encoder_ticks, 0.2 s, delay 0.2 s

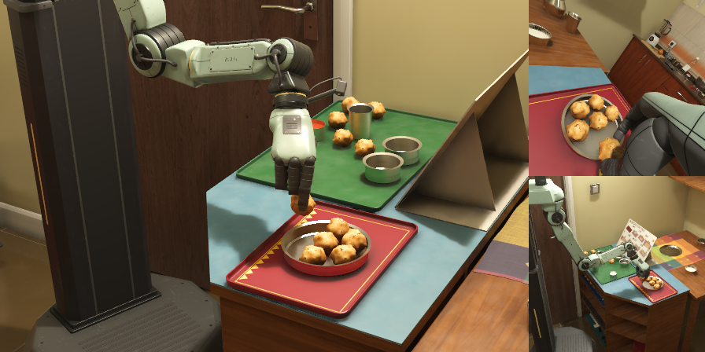R joints -17 16 87 -30 -82 55, 654 80 92, -1 1 -100, 77 -63 -1, 20, tips 21 28 149, 20 82 150, 8 53 81, -13 50 72. Torso joints 728. Camera 1797 -844 861, -72 53 -44, 60 80 -3
1859,2231,3038,1712,1114,2669,20,21,28,149,20,82,150,8,53,81,-13,50,72,728

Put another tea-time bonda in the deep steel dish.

1924,2287,2903,1709,1204,2676,5,20,32,148,21,79,149,8,53,82,-13,50,72,728
